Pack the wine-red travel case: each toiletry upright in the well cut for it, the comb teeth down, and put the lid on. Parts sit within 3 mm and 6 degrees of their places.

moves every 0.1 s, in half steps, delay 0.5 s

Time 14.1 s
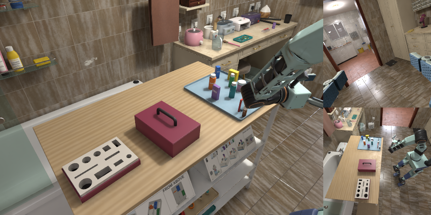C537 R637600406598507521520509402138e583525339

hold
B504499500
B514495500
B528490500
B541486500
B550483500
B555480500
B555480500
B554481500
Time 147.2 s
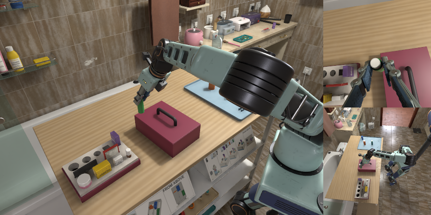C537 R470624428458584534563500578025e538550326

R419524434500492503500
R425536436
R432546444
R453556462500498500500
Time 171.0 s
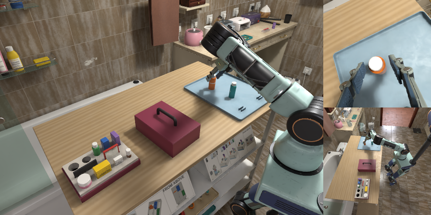C537 R570654530475583549589500546047e545564425

R500502500500500500490
hold
hold
hold
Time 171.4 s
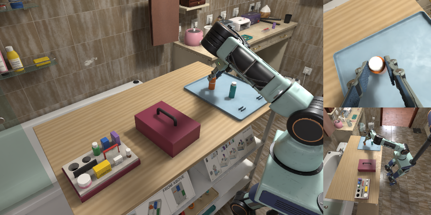C537 R570654530475583549589500546037e545564425

hold
R500486500
R499466499
R490436493e493472476
R480416483e489460460
R460416463500498500500e483452443
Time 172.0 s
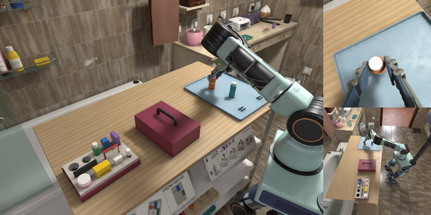C537 R570654530475583549589500546037e545564425

R445430448500494500500e476454431
R433446436500492500500e474458424
R426456429500490500500e476462419
R424466427500488500500e479468419
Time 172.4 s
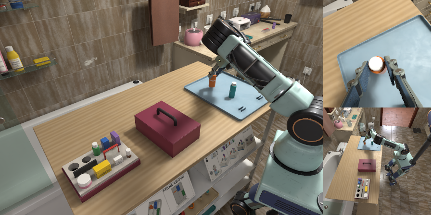C537 R568644529475583549589500546037e544558420

R424472427499486501500e483472421
R421478427499486501500e486476421
R422482425499488499500e487480419
R421484424499486499500e489484418
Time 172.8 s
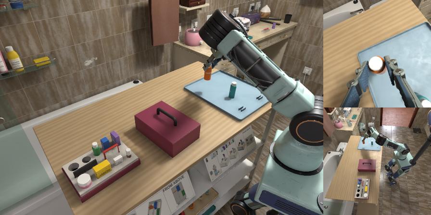C537 R554629515472583548586499551037e538548403

R421486424500486500500e493488422
R421490424500486500500e496490422
R421492424500488500500e498494425
R419494422499488501500e500498429
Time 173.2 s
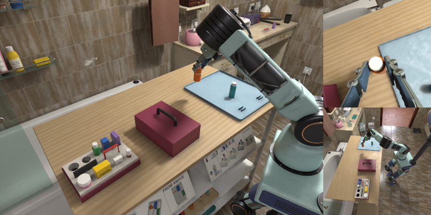C537 R539624500468583546582500558037e535543385

R421494424499486501500e501502431
R422496422499486499500
R423498424499486499500
R419498422500486500500
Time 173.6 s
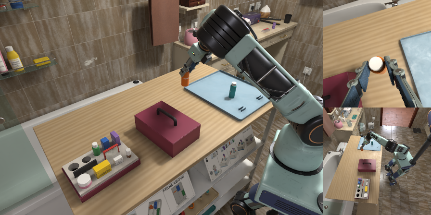C537 R520621482464583542575499566037e533541367

R419498422499488501500e504510442
R422498425499488501500e501516445
R422500425500486500500
R423502424500486500500
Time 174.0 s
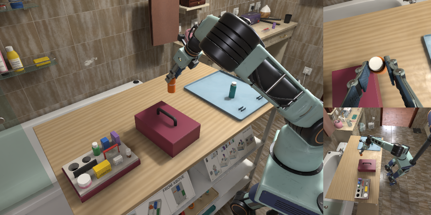C537 R502620465460583538568499573037e534542353

R421502421499486501500
R419502422499486501500e503518460
R422504425500488500500
R422504425500488500500
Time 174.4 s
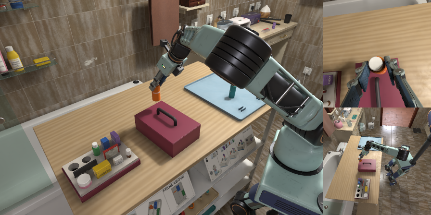C537 R487620450457583534562499579037e535545340

R422504422499486501500
R423506424500486503500e497522475
R421508424500488503500e493528476
R421508424500488500500e491528483
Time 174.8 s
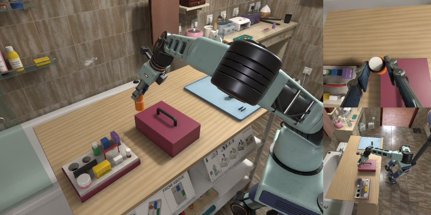C537 R467621431454584529553499585037e536549331

R422510422500486500500e490528487
R423512424499486501500e490528490
R422514425499488501500
R424520427499490501500
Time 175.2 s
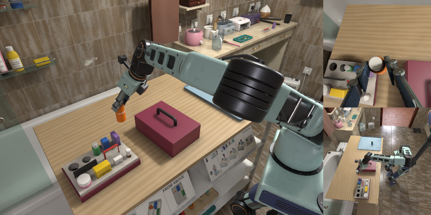C537 R452622416451583525545499589037e535554326

R425526428500490503500
R428536431500492503500
R438544441
R458556460
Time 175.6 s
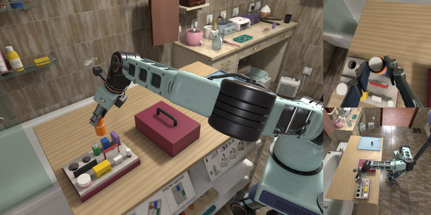C537 R434624399449584520536499593037e532561324

R479558482
R493544496
R500530500
hold
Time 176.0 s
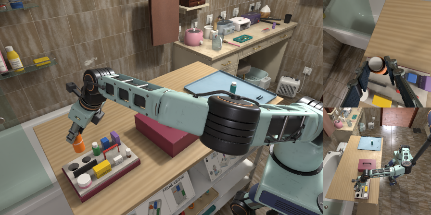C537 R418631384448584517531499595037e528570324

R501504501
hold
hold
R501500501
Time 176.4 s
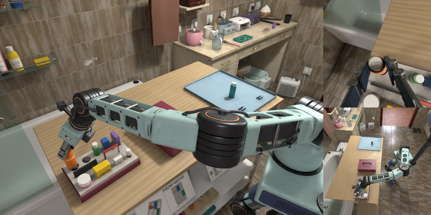C537 R414642379447583517530500595037e526575323

R503504503
R501508501e497510497
R501510501
R500510500
R500508500
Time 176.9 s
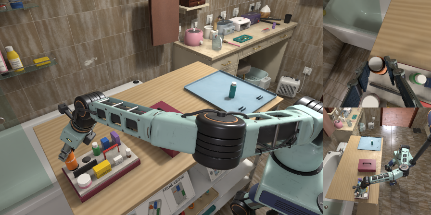C537 R414643380447583517530500595037e526575323

R500510500
R500510500
R500510500
R500510500
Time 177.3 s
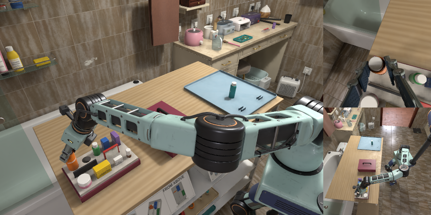C537 R414646380447583517530500595037e526577323

R500510500
R500510500
R500510500
R501510501
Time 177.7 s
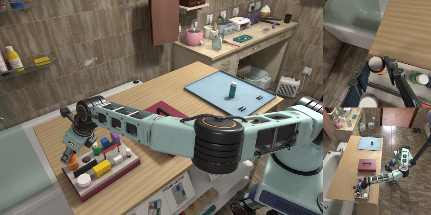C537 R414648380447583517530500595037e525578323

R501510501
R501510499
R501510499
R500510500
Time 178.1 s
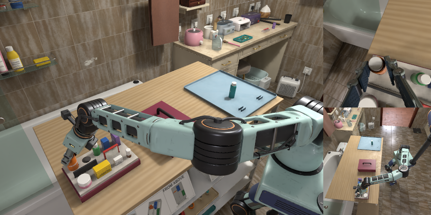C537 R414650380447583517530500595037e525579323

R500508500
hold
hold
R500506500501500499510
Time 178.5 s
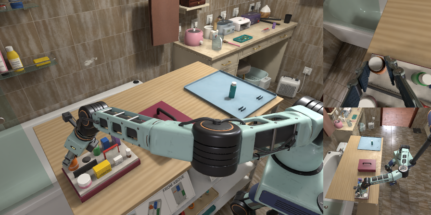C537 R414652380447583517530500595037e525580322

R500500500500500500507
R497486500500500500500
R500466500
R500444500
R503428500
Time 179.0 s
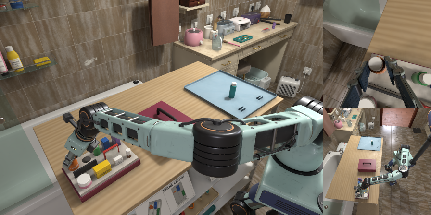C537 R414653380447583517530499595042e525580322

R518438513
R540462528
R562476545500502500500e521464487
R579486556500504500500e524464487
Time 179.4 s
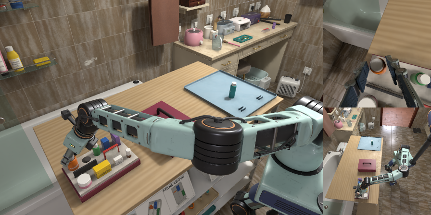C537 R414646380447583517530500595044e526577323

R586492561499506499500
R589492563500510497500
R591494565500512497500
R589496561500512497500e517472497
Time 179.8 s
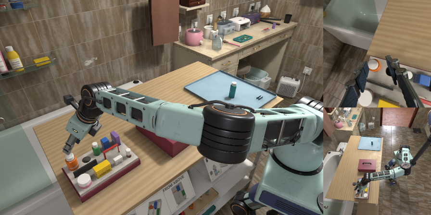C537 R425636387447583518531500595044e530568321

R591498565501514499500e514476500
R589496563501514499500e513476504
R588498562500514497500e510478510
R588498562500514497514e507478516
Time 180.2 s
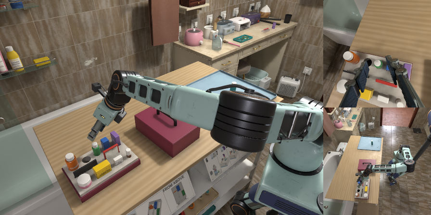C537 R442634399448583520537500593044e535559320

R589498563500514497500e504478518
R591498565500514497500e501478521
R588500562499514499500e500480525
R589498566500514500500e499482530
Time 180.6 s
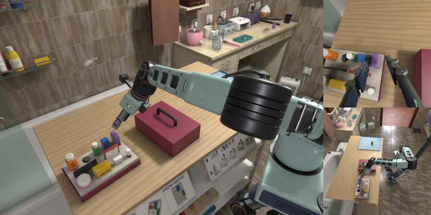C537 R462634413451583525546500589044e538553321

R589498563501514499500e497482534
R589500563500514497500e493482538
R588500562500514497500e492484542
R588500565499514499500e490486547
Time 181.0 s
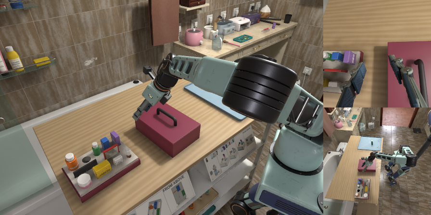C537 R481633427454584530555500584058e539548327

R591500565500514500500e489486554
R588500562500514500500e492486557
R588500562500514497500e493488561
R588502562500514497500e493490566
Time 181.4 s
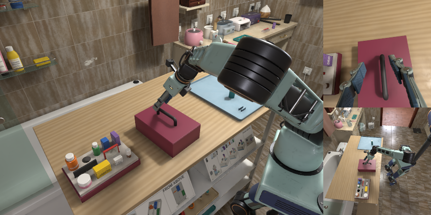C537 R501633441458584534563500578058e538544335

R589500563500514497500e494492571
R589500563500514500500e496494575
R588502562500514500500
R591502565501514499500
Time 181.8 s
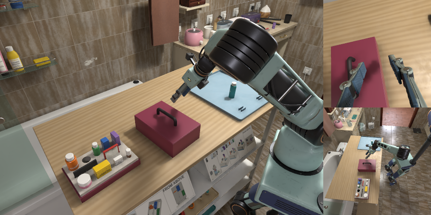C537 R523633457462584538571500570058e536540348

R588502562500512497500
R591502565499514499500e507506586
R589504563500514500500e509512585
R589506563501514499500
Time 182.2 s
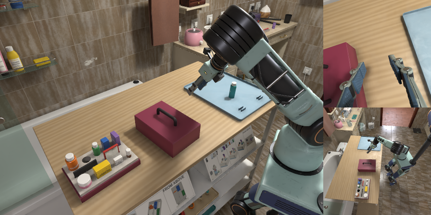C537 R541634469466584541578501563058e536538365

R588506562501512499500
R589506563500512500500
R589508563500510500500e528520588
R585510559501508499500e530526583
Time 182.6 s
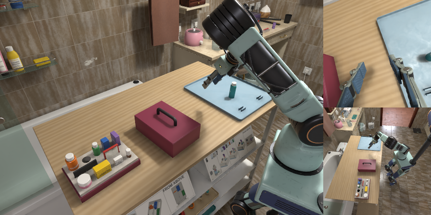C537 R563634485471585544584500554058e538539384

R572512549501506499500e531522571
R558512541e530520558
R538514527
R520514514
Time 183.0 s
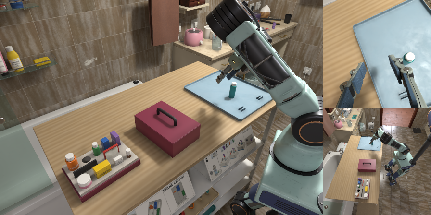C537 R580636497474585546588501548058e544542404

R508506506
hold
R500500500
hold
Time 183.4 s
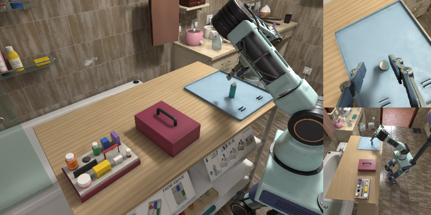C537 R594639506476585546589500546058e551546417

R500502500
R500512500
R499526499
R499538499
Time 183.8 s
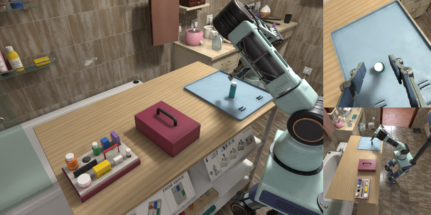C537 R594640506476585547589500546058e551547418

R499542499
R499534499
R501522499
R501518499
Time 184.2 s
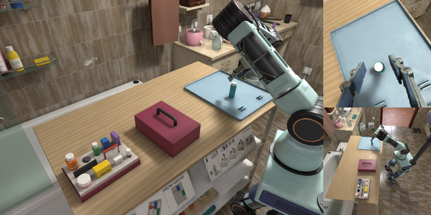C537 R594642506476585547589500546058e551548419

R500518500
R500518500
R500516500
R500510500
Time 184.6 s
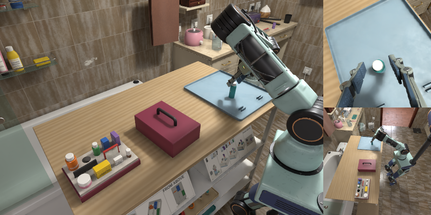C537 R594650506476585547589500546058e551551422

hold
hold
R500500500500500500465
hold
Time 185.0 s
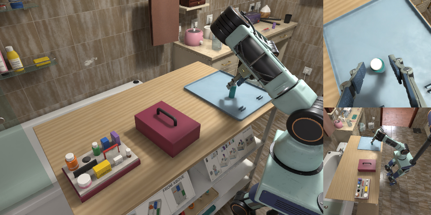C537 R594653506476585547589500546058e551553423

hold
hold
hold
hold
hold
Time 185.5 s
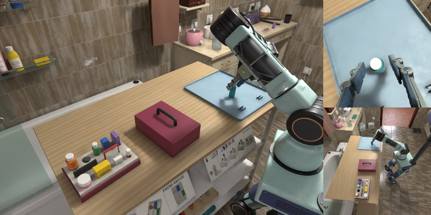C537 R594654506476585547589500546052e551553424

hold
R500486500e497498494
R499466499e496486484
R489438494e496468467
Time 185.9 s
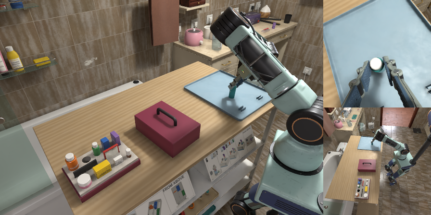C537 R594654506476585547589500546031e551553424

R477418486500498500500e493454451
R456418470500494500500e487452434
R438430458500490500500e480454421
R422446448500486500500e479460417
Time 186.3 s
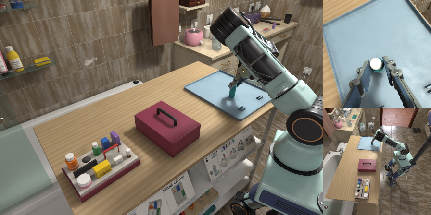C537 R594651506476585547589500546031e550552422

R415456444499482501500e481466417
R414466442499478501500e484474419
R409472438499476501500e486478421
R409480438500476500500e487482422
